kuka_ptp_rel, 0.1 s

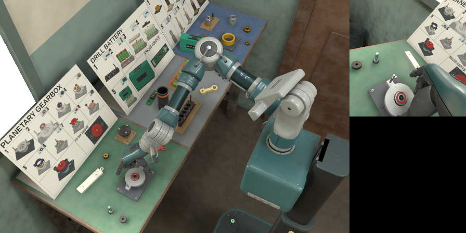R joints 103 15 -113 106 -121 45 -95, 491 158 66, -9 18 -98, 88 48 1, 70, tips 17 -10 124, 15 106 124, 6 43 74, -10 40 66, -21 39 59. Torso joints 667. Base. Camera 48 621 1265, 29 -51 -81, -88 -47 -2

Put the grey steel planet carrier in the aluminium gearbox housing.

PTP_REL {A1 0.05, A2 0.05, A3 0.02, A4 0.07, A5 0.04, A6 0.02, A7 -0.01}
GRIP(69.6)
SET_thumb({thumb_x 0.0, thumb_y 3.7, thumb_z 0.7})
SET_index({index_x 0.0, index_y -1.2, index_z -0.1})
